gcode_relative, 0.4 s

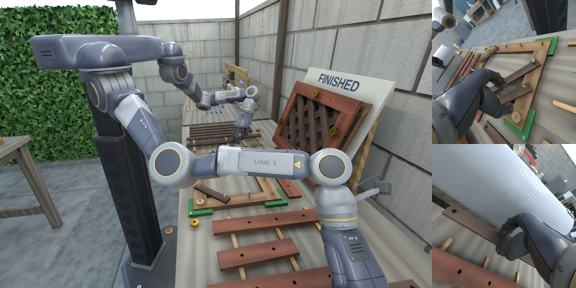R 666 -450 115, 0 0 -100, 34 -94 0, 26, tips 15 25 124, 24 65 125, 6 65 125, -10 42 56, -22 42 51. L 381 241 97, 0 -2 -100, 34 94 -2, 41, tips 15 -18 124, 24 -74 125, 6 -74 126, -10 -41 63, -22 -40 57. Base. Camera 495 -713 536, -22 88 -43, 97 22 -4

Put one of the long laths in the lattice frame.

T1 G91 G1 X-0.4 Y0.6 Z0.5 A0.0 B0.0 C0.0 S10.7
T2 G91 G1 X-36.8 Y105.2 Z6.3 A0.7 B0.1 C15.6 S40.1
T2 M100 (thumb) 0.0 -1.1 0.4
T2 M100 (ring) 0.1 1.2 1.6
T2 M100 (little) 0.9 0.7 1.6
